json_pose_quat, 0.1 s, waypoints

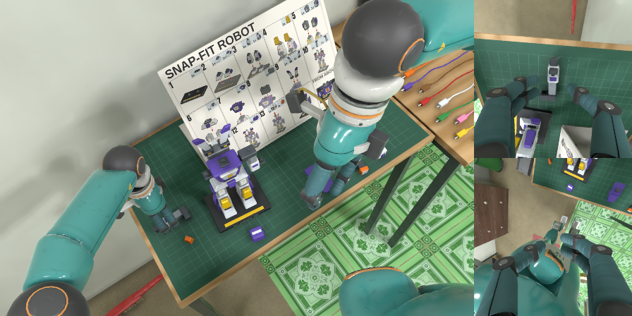R 299 -26 382, -10 29 -95, 33 -89 -31, 23, tips 0 -20 145, 12 19 147, -12 20 147. L 557 199 56, -3 0 -100, 100 3 -3, 42, tips 0 30 145, 12 -29 147, -12 -29 147. Base. Camera 142 137 898, 46 -16 -88, -52 -84 -12
{"right": {"position": [0.299, -0.026, 0.382], "rotation": [0.154, -0.972, -0.175, 0.026], "gripper": 0.023, "thumb": [0.000, -0.020, 0.145], "index": [0.012, 0.019, 0.147], "middle": [-0.012, 0.020, 0.147]}, "left": {"position": [0.557, 0.199, 0.056], "rotation": [0.011, -0.696, -0.718, 0.011], "gripper": 0.042, "thumb": [0.000, 0.030, 0.145], "index": [0.012, -0.029, 0.147], "middle": [-0.012, -0.029, 0.147]}, "base": [0.000, 0.000, 0.000]}

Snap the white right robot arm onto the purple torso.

{"right": {"position": [0.298, -0.026, 0.383], "rotation": [0.150, -0.973, -0.171, 0.024], "gripper": 0.022, "index": [0.012, 0.020, 0.147]}, "left": {"position": [0.556, 0.198, 0.032], "rotation": [0.012, -0.697, -0.717, 0.009], "gripper": 0.030, "thumb": [0.000, 0.024, 0.145], "index": [0.012, -0.022, 0.147], "middle": [-0.012, -0.021, 0.147]}}
